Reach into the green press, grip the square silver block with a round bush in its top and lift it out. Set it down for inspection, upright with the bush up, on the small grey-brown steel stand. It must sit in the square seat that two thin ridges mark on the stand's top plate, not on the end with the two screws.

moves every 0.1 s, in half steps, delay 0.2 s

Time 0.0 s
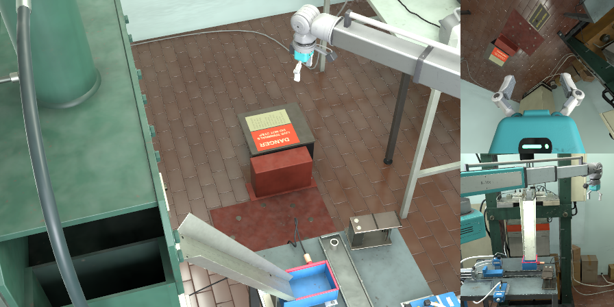C548 R542809608500600500448500414070e563760594

hold
R500504500
R500516500e500518500
R500534500e500532500
R500548500e500544500
R500556500e500546500
R500558500e500544500
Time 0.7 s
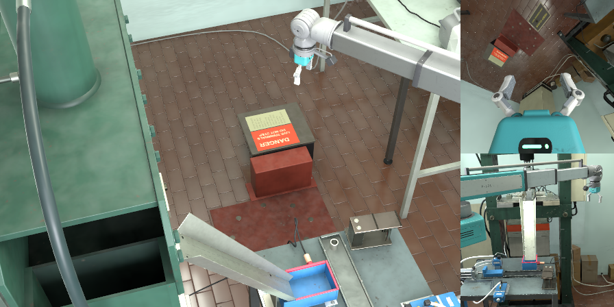C548 R542813608500600500448500414070e563763594

R500556500e500544500
R500556500e500544500
R499550498e500544500
R499536498e500536500
hold
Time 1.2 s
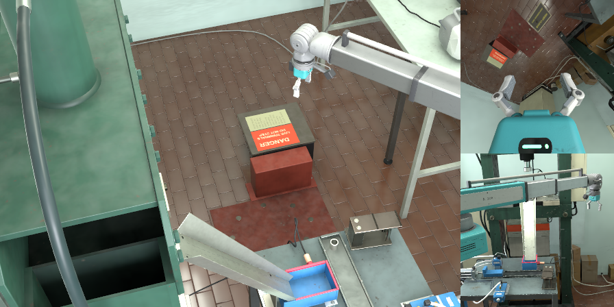C548 R542826608500600500448500414070e563776594

R502500499
hold
hold
hold
R495498491501502502494
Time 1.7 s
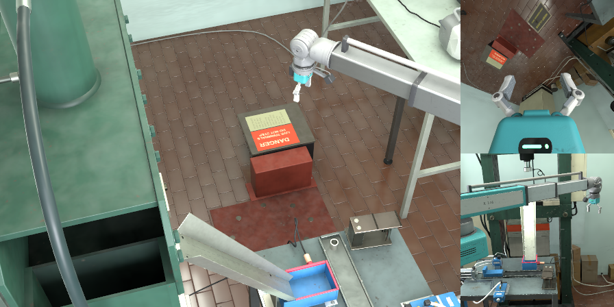C548 R542829608500600500448500414070e563781594

R491498478504506505500
R485498456505516511500
R479498437507528517500
R470496413505540526500
R463492394503548532500
R458488387498550536500
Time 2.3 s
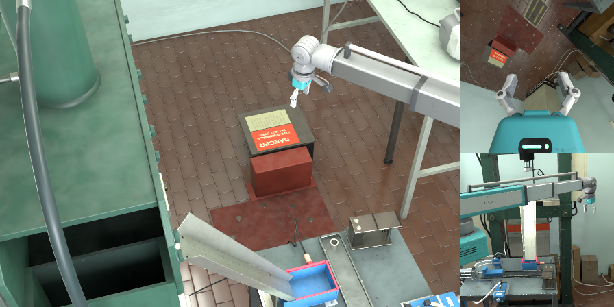C548 R538829597490599505436497423064e565780579

R458482385493550540500
R456478386487550541500
R453474384481550543500
R450472388477548542500
R451470389473544541500
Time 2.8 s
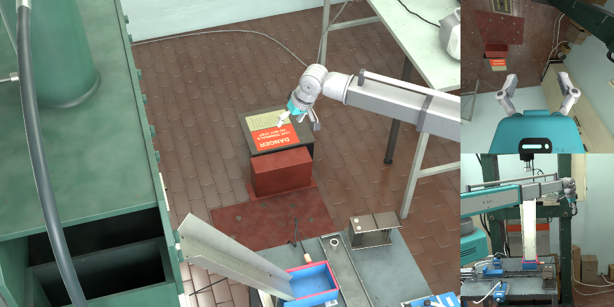C548 R528826569464593510414471457064e569780554

R449468390469542543500
R447464392464540542500
R445464393459538537500
R444464394454536534500
R440466395451534531500
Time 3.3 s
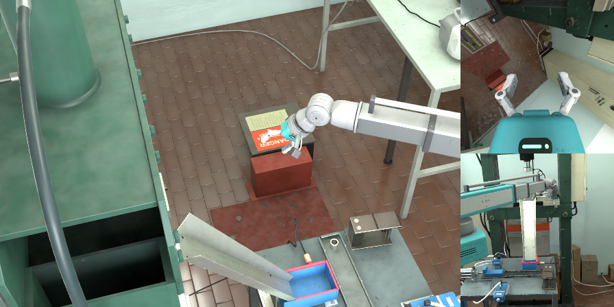C548 R515818539435576509424435505064e570781528

R436470398447530526500
R433474401444528523500
R431476401443528519500
R427480403441526513500
R424484406440526507500
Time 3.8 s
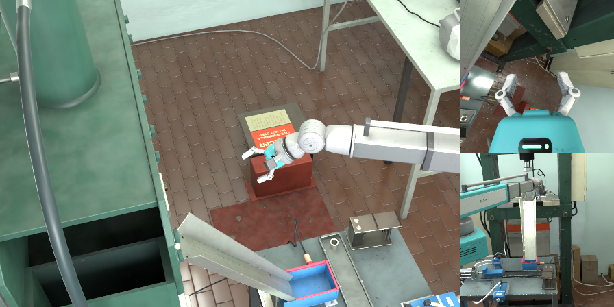C548 R499810511420560501452434558064e563780507

R417490410438524504500
R414492415440522501500
R407494417447518497500
R402496421457512496500
R396498431472506498500
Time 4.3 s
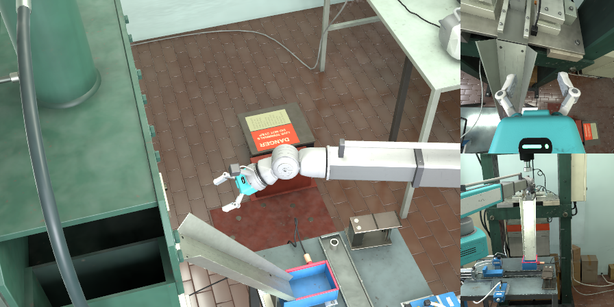C548 R478806486415552490473475593064e544780490

R398498438483500499500
R407498452
R416498464496496501500
R432498474
R447498482500498500500
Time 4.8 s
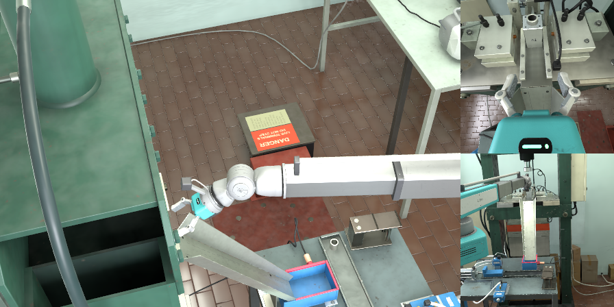C548 R448806466416551481478500598064e512780476

R466500489500498500500
R480498496
R491498498
hold
hold
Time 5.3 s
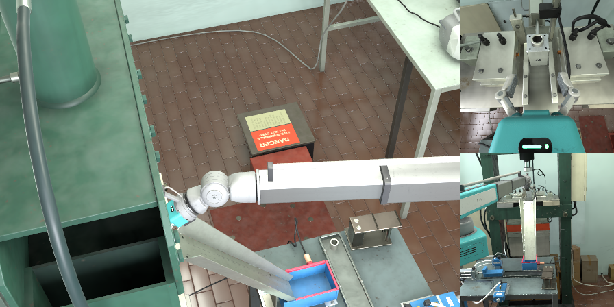C548 R437805463417551479476500597064e503780474

hold
R493504498501500498500
R484510496502500493500
R469520493502500487500
R455528490504500480500
R447536489507500475500
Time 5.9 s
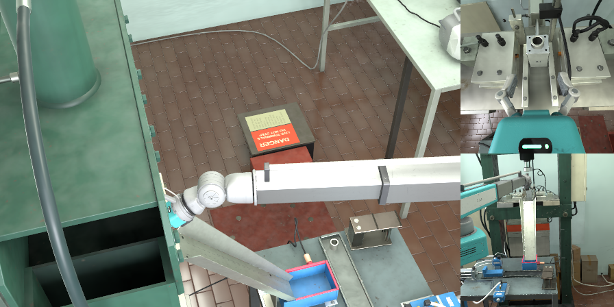C548 R436806462418553480476500597064e501780474

R446536487507498473500
R450532488507500475500
R458528492506500477500
R466524491504500480500
R473518493504500484500
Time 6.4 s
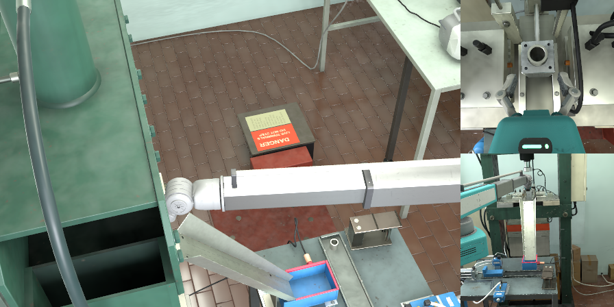C548 R421816459433572484476499597064e477780469

R482512497503500489500
R491508498502500493500
hold
hold
R500498500500500500460
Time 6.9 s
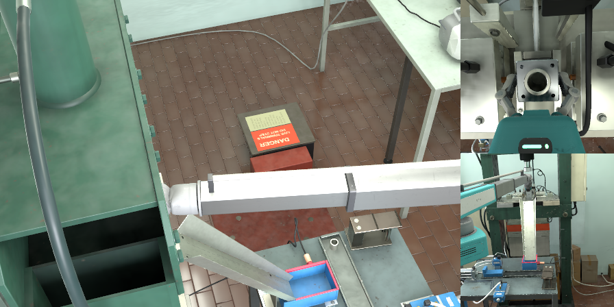C548 R416819458441580485476500597064e470781467

R500498500500500500460
R500500500500500500460
R500500500500500500460
R500498500500500500460
R499500498500500500490
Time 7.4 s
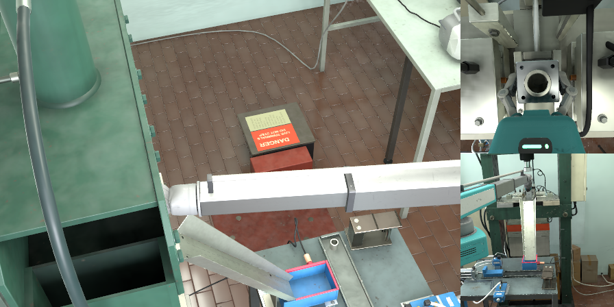C548 R416820458441580486476500597052e469781467

R499500498500500500490
R499500498500500500490
hold
hold
hold
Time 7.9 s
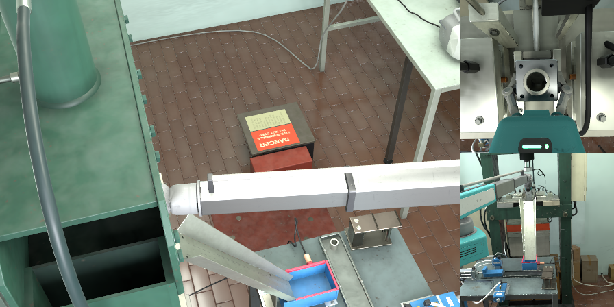C548 R416819458441580486476500597049e470781467

hold
R499496498
R499484498e499482498
R499468498e498468499
R502458499500500500490e498462501
R502464501500500500490e500468500
R502482499500500500490
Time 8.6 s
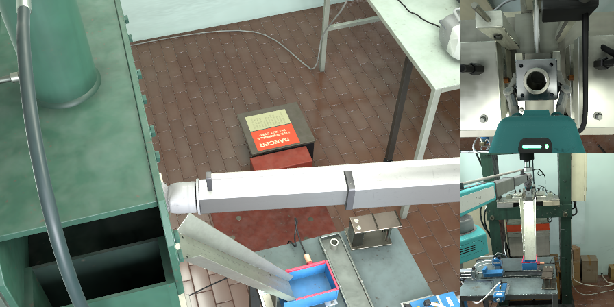C548 R416815458441580486476500597048e469775467

hold
hold
hold
hold
R509498503
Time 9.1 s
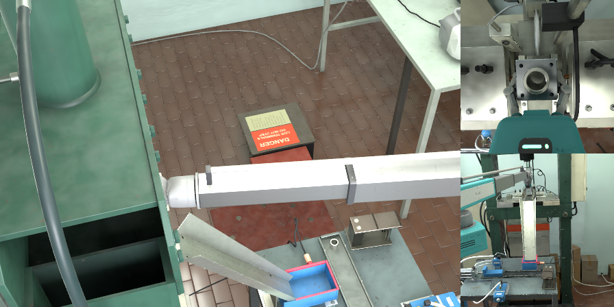C548 R416812458442580486476500597048e470773467

R523498506
R543496510
R561496515
R583498521
R601498524
R617498528
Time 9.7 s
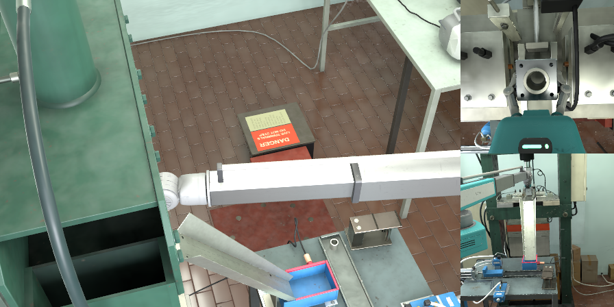C548 R426812460441580486476500597048e482773470

R626498532
R631498532
R631498532500498500500
R628498537499492498500
R627500542499488498500
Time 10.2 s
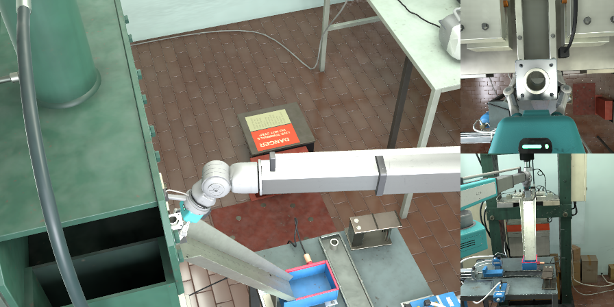C548 R458812469441580485475500597048e516773478

R625500542500482500500
R626500544500476500500
R624498547500470500500
R624500551500466500500
R622500552499462498500
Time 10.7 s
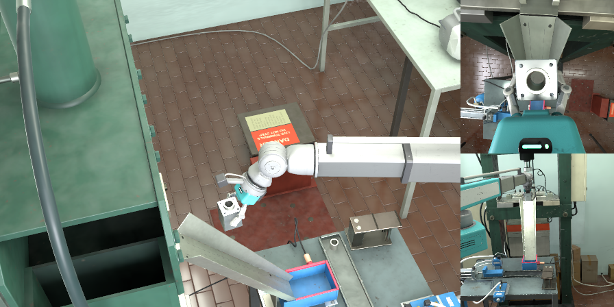C548 R489812479444580478463500593048e542773489

R620500554499460498500
R619500557500458500500
R621498558500458500500
R619500559500458500500
R619500559499458498500
